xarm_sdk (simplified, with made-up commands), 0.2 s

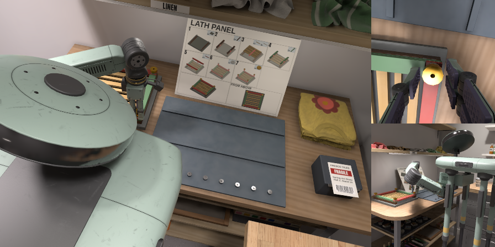R 529 55 883, 1 0 -100, -97 -24 -1, 37. Base. Camera -114 -239 1682, 62 12 -77, 28 -96 8
arm.set_servo_cartesian([529.1, 54.9, 882.5, -179.7, 0.1, -76.1])
arm.set_gripper_position(265)
base.move(0.0, 0.0, 0.0)

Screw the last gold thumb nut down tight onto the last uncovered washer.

arm.set_servo_cartesian([529.2, 55.0, 882.1, -179.7, 0.1, -48.2])
